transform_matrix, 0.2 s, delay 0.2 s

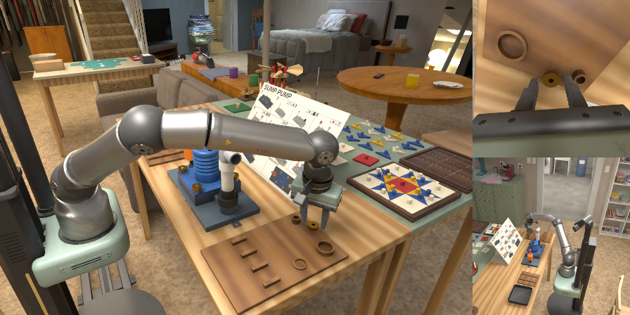R 561 -404 40, 13 8 -99, -50 87 0, 41. Base. Camera 105 -837 542, 42 78 -47, 88 -48 -1
matrix: -0.855 -0.501 0.132 0.561 -0.494 0.866 0.080 -0.404 -0.155 0.003 -0.988 0.040; gripper: 0.041
base: 0.000 0.000 0.000

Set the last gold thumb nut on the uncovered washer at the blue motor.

matrix: -0.855 -0.500 0.134 0.561 -0.494 0.866 0.079 -0.404 -0.156 0.001 -0.988 0.028
